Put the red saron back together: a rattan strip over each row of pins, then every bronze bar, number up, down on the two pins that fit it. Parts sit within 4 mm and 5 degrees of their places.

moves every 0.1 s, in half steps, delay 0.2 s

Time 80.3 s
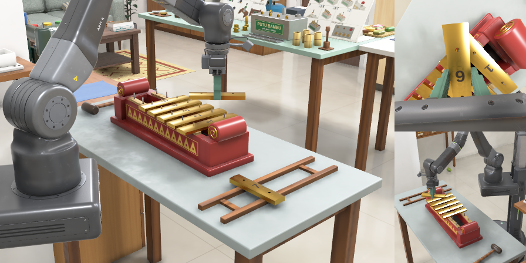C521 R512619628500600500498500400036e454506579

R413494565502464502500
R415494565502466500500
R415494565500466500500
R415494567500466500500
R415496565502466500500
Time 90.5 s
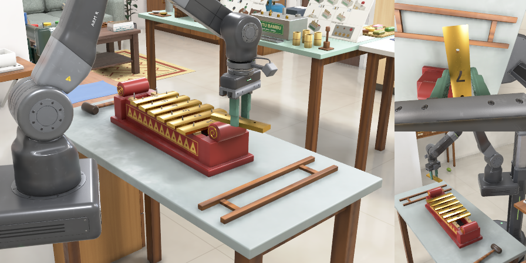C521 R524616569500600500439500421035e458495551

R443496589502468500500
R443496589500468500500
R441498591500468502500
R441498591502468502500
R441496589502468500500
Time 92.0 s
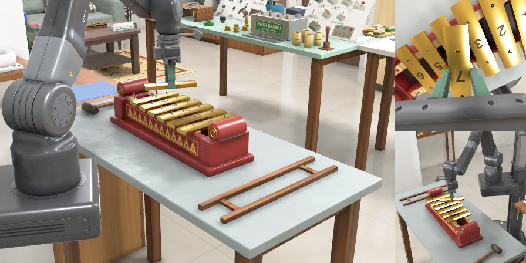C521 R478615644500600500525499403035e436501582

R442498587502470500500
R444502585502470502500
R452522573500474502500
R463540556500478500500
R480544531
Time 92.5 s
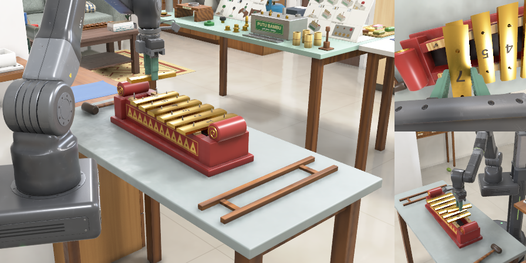C521 R462616668500600500552500415035e429509595

R493534510502496500500
R500518498
hold
hold
hold
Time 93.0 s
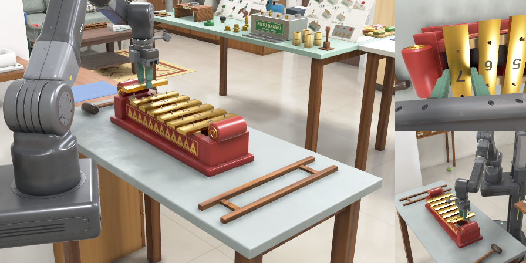C521 R457626676500600500561500421035e427517604

hold
hold
hold
R500494496
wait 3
R500502500
R500508500
R500510498
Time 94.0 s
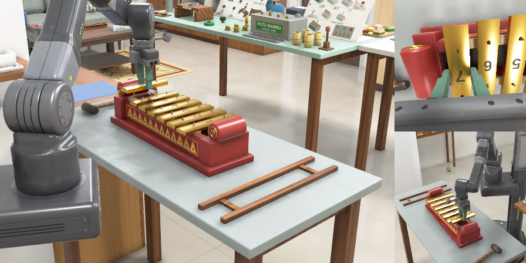C521 R457626676500600500561500420035e428517604

R498510498
R498512498
R500514498
R500514498
R500512498
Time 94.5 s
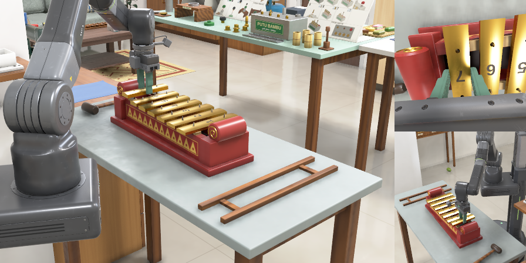C521 R457631676500600500561500420035e428519606

R498506498
hold
hold
R500494498
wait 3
R500498498500500500510
R500498498500500500507
hold
hold
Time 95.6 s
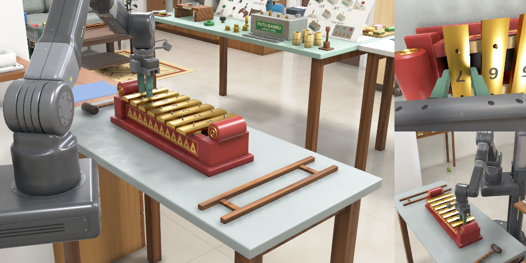C521 R457634676500600500561500420035e428520607

R498492498
R498474498
R500448496
R500426492
R495416484500498500507
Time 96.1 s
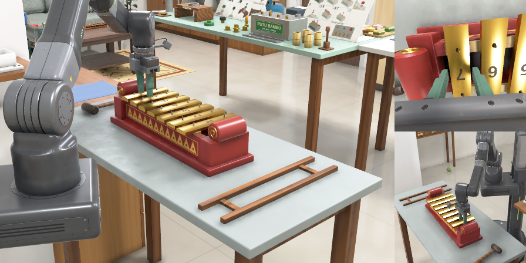C521 R457631677500600500561500420042e428519606

R490416468
R485422451500500500516
R481432435
R480444429500500500524
R480458431
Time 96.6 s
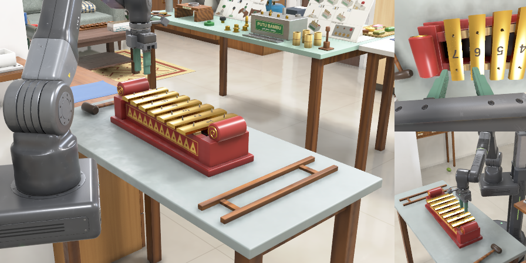C521 R455610670500600500561500421042e425507594

R483468441498500500503
R486478455
R492488470
R497494486500500500500
hold
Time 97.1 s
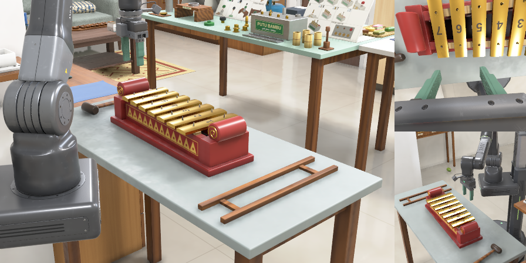C521 R450600654500600500561500421069e422496578

hold
hold
hold
hold
hold
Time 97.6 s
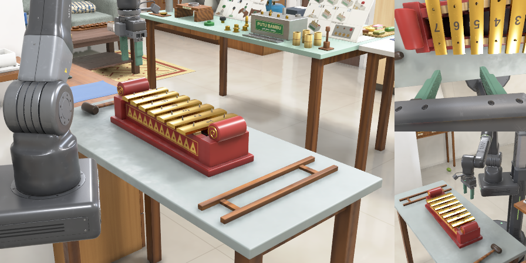C521 R450599652500600500561500421069e422495576

hold
hold
hold
hold
hold
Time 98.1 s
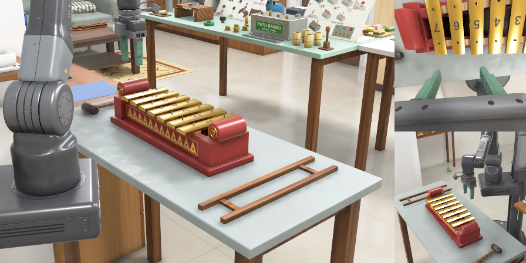C521 R450599652500600500561500421069e422495576

done
